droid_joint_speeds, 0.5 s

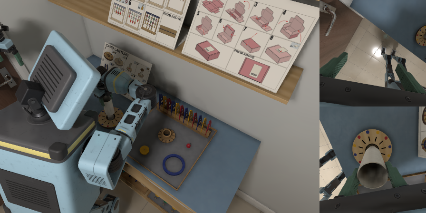R joints 109 13 -92 89 -91 88 7, 478 -7 178, 0 0 -100, 93 -36 0, 57. L joints 167 66 -114 100 -63 115 -145, 377 415 463, 0 1 -100, 0 -100 -1, 110. Torso joints 463. Base. Camera -287 -538 1157, 63 17 -76, 26 -97 0

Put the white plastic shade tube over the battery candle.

[-0.01, -0.04, -0.01, -0.03, -0.01, -0.01, 0.01, 0.50, 0.00, 0.00, 0.00, 0.00, 0.00, 0.00, 0.00, 0.00, 0.000, 0.000, 0.000, 0.000]
